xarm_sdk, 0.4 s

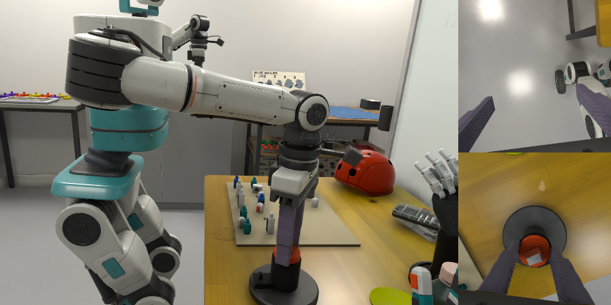R 417 -459 90, 0 0 -100, -50 -87 0, 47. L 220 380 275, 0 0 -100, 0 -100 0, 128. Base. Camera 265 -973 432, 7 95 -29, 100 -5 5
right.set_servo_cartesian([417.3, -458.7, 90.3, -179.9, 0.1, -29.9])
right.set_gripper_position(311)
left.set_servo_cartesian([220.0, 380.4, 274.8, 180.0, 0.0, 0.0])
left.set_gripper_position(850)
base.move(0.0, 0.0, 0.0)

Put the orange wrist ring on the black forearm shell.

right.set_servo_cartesian([417.4, -458.7, 90.3, -179.9, 0.1, -29.9])
right.set_gripper_position(398)
left.set_servo_cartesian([219.9, 380.5, 274.6, 180.0, 0.0, 0.0])
base.move(-0.2, 0.0, 0.0)
